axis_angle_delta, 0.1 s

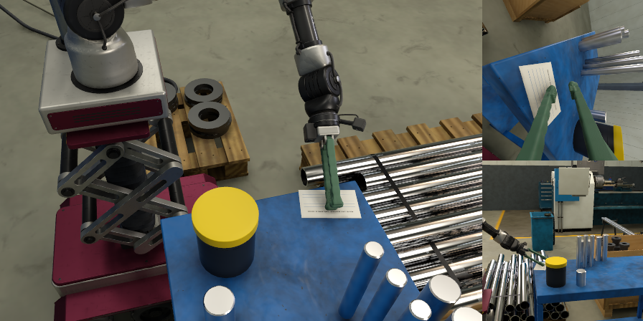R 461 -422 33, -15 -85 -50, -9 -49 87, 27. Camera 140 -887 727, 17 66 -73, 97 -25 0

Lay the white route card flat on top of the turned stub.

position: 0.0 1.9 -0.2; rotation: 0.92 -0.29 0.28 0.2; gripper: 2.8
